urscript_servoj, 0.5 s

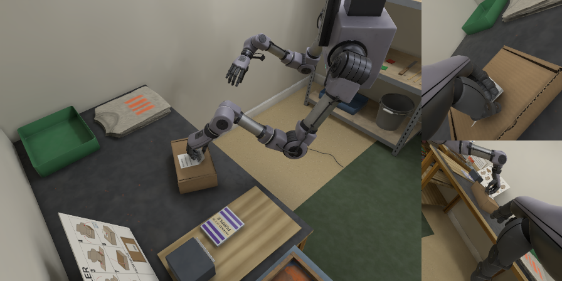R joints 5 22 122 75 -80 -55, 456 -163 110, 27 38 -88, 17 89 43, 96, tips 15 -12 123, 26 104 125, 5 106 125, -16 106 122, -39 99 105. L joints 19 11 105 6 -86 9, 563 339 92, 2 0 -100, -99 -12 -2, 12, tips 15 -33 125, 22 -61 125, 5 -60 125, -12 -60 122, -31 -61 109. Torso joints 419. Base. Camera 316 1134 978, 17 -69 -70, -98 -18 -6
servoj([0.0892, 0.3831, 2.1310, 1.3105, -1.4042, -0.9570]) # right
rq_move(0) # right
set_thumb([0.015, -0.012, 0.123]) # right
set_index([0.026, 0.104, 0.125]) # right
set_middle([0.005, 0.106, 0.125]) # right
set_ring([-0.016, 0.106, 0.122]) # right
set_little([-0.039, 0.099, 0.105]) # right
servoj([0.3339, 0.1878, 1.8289, 0.0998, -1.4974, 0.1515]) # left
rq_move(223) # left
set_thumb([0.015, -0.033, 0.125]) # left
set_index([0.022, -0.061, 0.125]) # left
set_middle([0.005, -0.060, 0.125]) # left
set_ring([-0.012, -0.060, 0.122]) # left
set_little([-0.031, -0.061, 0.109]) # left
set_torso([0.419])
set_base([0.000, 0.000, 0.0000])

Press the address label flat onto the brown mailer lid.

servoj([0.0880, 0.3857, 2.1326, 1.3122, -1.4040, -0.9552]) # right
set_thumb([0.015, -0.011, 0.123]) # right
set_index([0.026, 0.105, 0.125]) # right
set_ring([-0.016, 0.105, 0.122]) # right
set_little([-0.040, 0.102, 0.103]) # right
servoj([0.4083, 0.1844, 1.7622, 0.1225, -1.6531, 0.1398]) # left
rq_move(203) # left
set_thumb([0.015, -0.029, 0.124]) # left
set_index([0.022, -0.066, 0.125]) # left
set_middle([0.005, -0.065, 0.125]) # left
set_ring([-0.012, -0.066, 0.122]) # left
set_little([-0.032, -0.065, 0.109]) # left
